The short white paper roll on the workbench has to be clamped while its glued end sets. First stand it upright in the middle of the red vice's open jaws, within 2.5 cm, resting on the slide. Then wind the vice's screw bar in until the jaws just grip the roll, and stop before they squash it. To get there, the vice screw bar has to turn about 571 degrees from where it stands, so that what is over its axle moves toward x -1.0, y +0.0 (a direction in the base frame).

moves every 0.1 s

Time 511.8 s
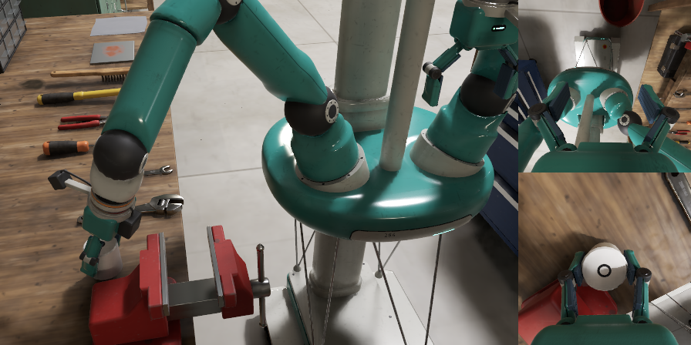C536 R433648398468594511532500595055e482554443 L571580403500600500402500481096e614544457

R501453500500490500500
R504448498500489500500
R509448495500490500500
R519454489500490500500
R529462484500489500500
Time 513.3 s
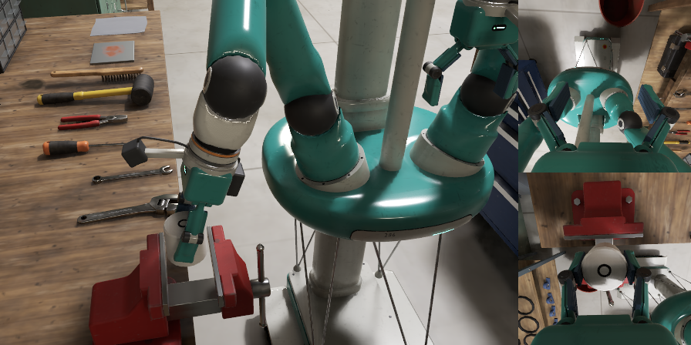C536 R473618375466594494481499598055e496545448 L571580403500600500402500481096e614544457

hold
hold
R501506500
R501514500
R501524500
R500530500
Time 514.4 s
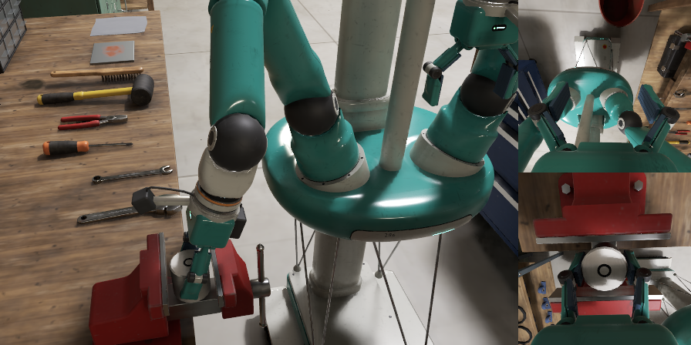C536 R473637375466594494481499598055e495548442 L571580403500600500402500481096e614544457

R500502501499500500521
R500500501
R500500501
R500501500
hold
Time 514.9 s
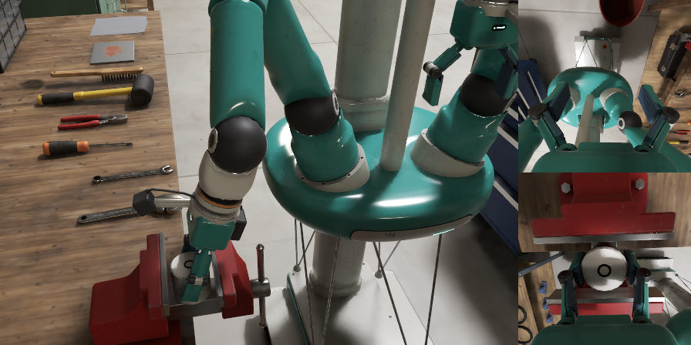C536 R473638375467594493481500598055e495548442 L571580403500600500402500481096e614544457

hold
hold
hold
hold
hold
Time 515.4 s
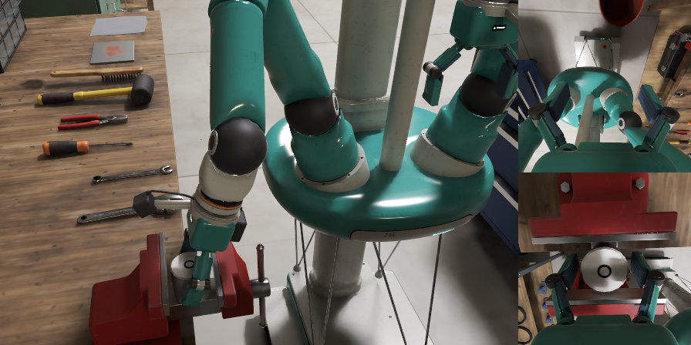C536 R473639375466594493481500598076e495548442 L571580403500600500402500481096e614544457

R501492501 L504498501
R501483501 L509496502
R502473501 L514495503
R505468501500500501493 L518494504
R511469502499500506500 L522493505
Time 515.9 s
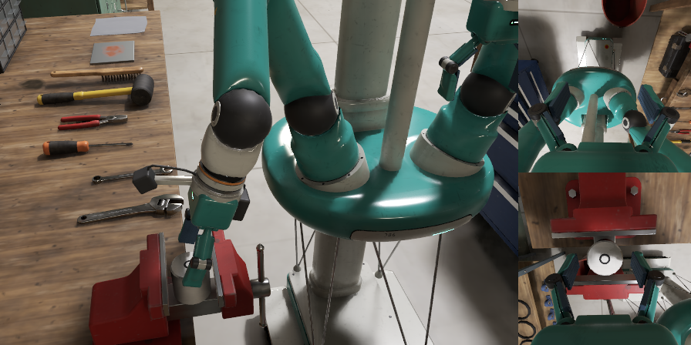C536 R475627375465593493481500598075e496546446 L578579405500600500402500481096e618542459

R519473503498500512460 L526492506
R530482503497500517460 L527492506
R539491502496500519460 L525493505
R542498501496500519460 L520494504
R542501501497500519464 L515494503
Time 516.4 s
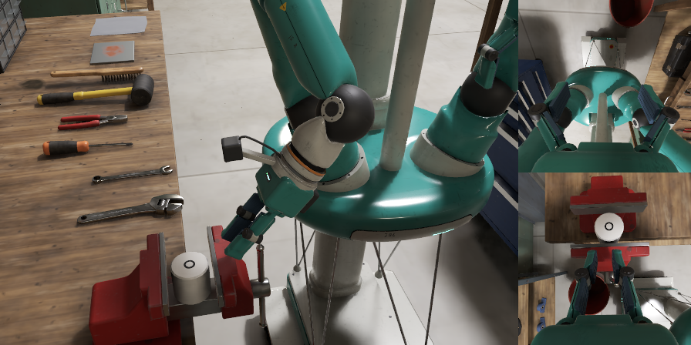C536 R493621376438577487481500598015e503544444 L590575407500600500402500481096e627541464

R542504502497500519500 L510496503
R540509502496500519500 L506497502
R528521501496500519500 L503498501
R513531500496500519500
R497529499496500519500
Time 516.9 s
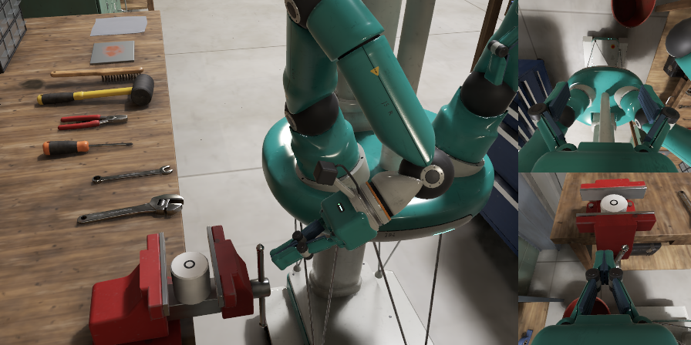C536 R508632377414549483480500598000e520551425 L593575407500600500402500481096e628540465

R487520498496500518500
R485510498496500517500
R489503499497500515500
R495500500498500509500
hold
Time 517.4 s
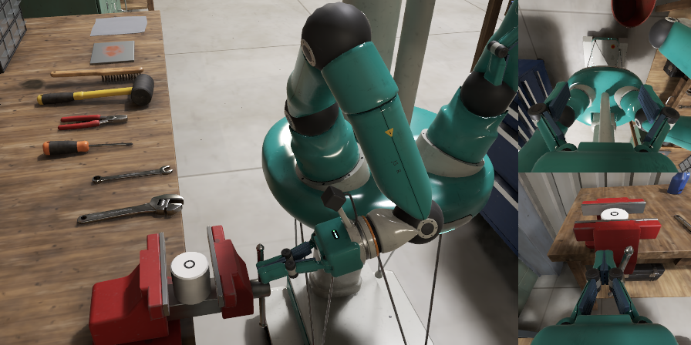C536 R502636376405526481480500598000e526561412 L593575407500600500402500481096e628540465

hold
hold
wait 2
L500498501
hold
hold
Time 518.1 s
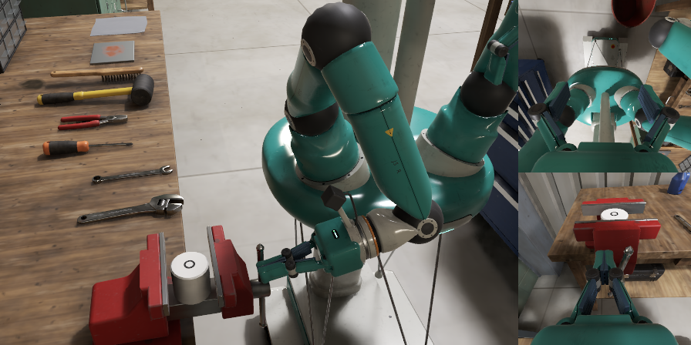C536 R502636376405526481480500598000e526561412 L593574408500600500402500481096e628540465

R500499500
hold
R499500505
R496502513
R494505524
R492508534
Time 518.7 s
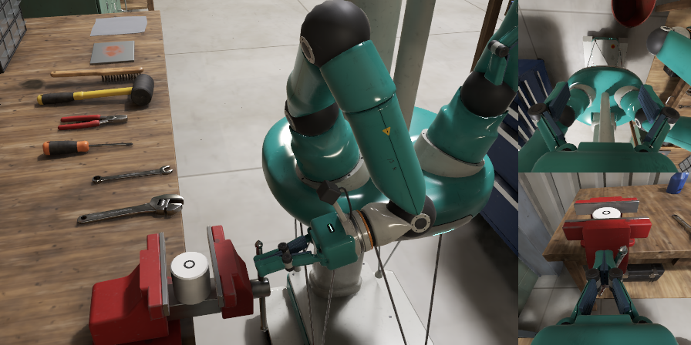C536 R501637381405525480479501598000e525560413 L593575407500600500402500481096e628540465

R491519539
R492530535
R495538521
R499543504
R502542488
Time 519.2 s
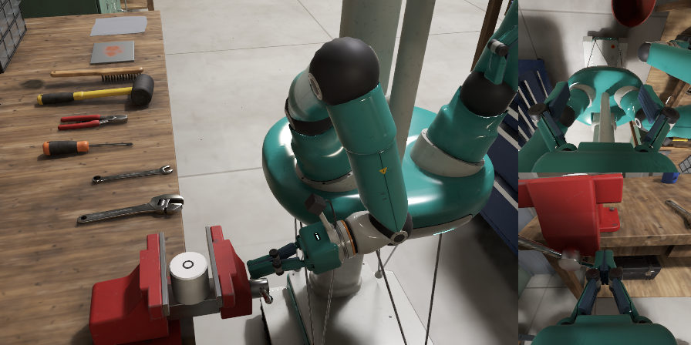C536 R499654391405525480480501598000e528570404 L593574408500600500402500481096e628540465

R505536473502501498500
R507520462
R509504457
R508488457
R507473461
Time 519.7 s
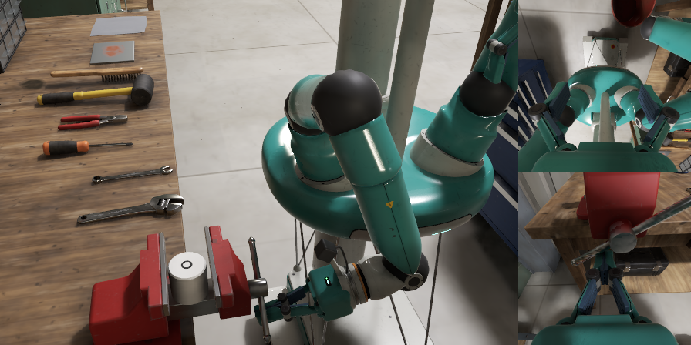C536 R502659373405526482481500598000e529580398 L593574408500600500402500481096e628540465

R504460474
R500454494
R496453511
R493459526
R491476537
